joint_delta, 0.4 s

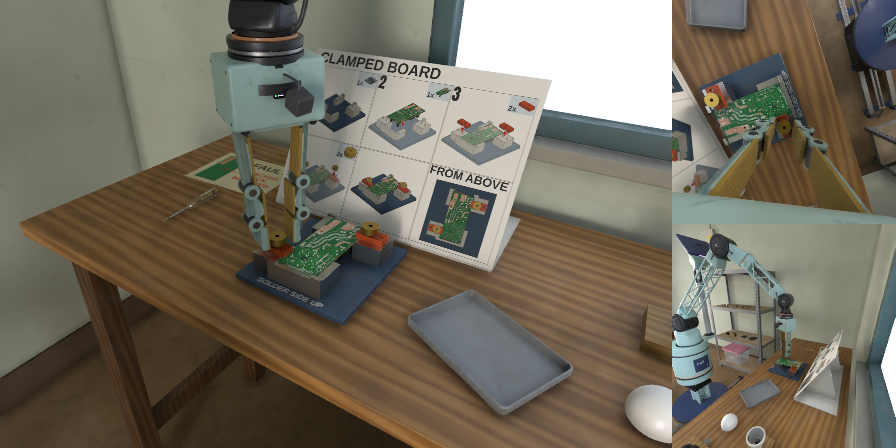R joints -11 39 93 0 47 131, 838 162 83, 0 0 -100, -87 50 0, 34. Torso joints 22. Camera 388 -218 440, 73 45 -51, 54 -84 1

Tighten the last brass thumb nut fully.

R501499500502499117500
